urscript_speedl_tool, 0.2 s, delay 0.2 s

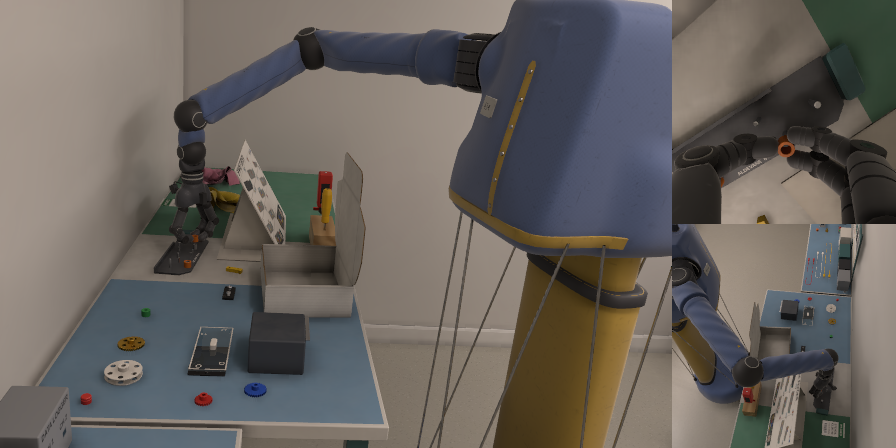R -358 632 1635, 3 100 3, 58 -4 81, 9, tips 0 -18 158, 15 13 160, -15 14 160. Camera 666, 3 32 95, 100 -8 0

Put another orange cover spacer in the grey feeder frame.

speedl(in_tool([0.004, 0.005, 0.019, 0.00, 0.00, 0.00]), a=5)
rq_move(255)
set_thumb([0.000, 0.000, 0.000])
set_index([0.000, 0.003, 0.008])
set_middle([0.000, -0.006, -0.004])
